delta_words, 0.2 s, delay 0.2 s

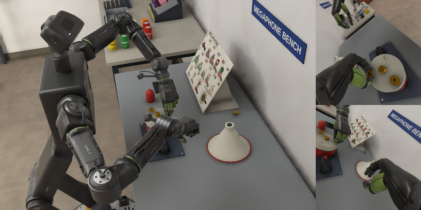R 33 960 1081, 12 98 18, 57 -21 80, 19, tips 15 30 124, 24 64 125, 6 64 125, -10 40 66, -21 39 59. L -45 1044 1366, -1 100 0, -32 0 95, 15, tips 15 -30 124, 24 -60 125, 6 -61 125, -10 -43 56, -22 -42 51. Base. Camera 1163, -5 59 80, 100 8 0

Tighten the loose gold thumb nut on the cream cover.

R right 1 down 1 near 1 tipaway 0 open 1t500500500m500500500r500500500l501500499 L away 1 cw 41 close 15t501473489i498512495m500512494r500500500l501501500 B500500500
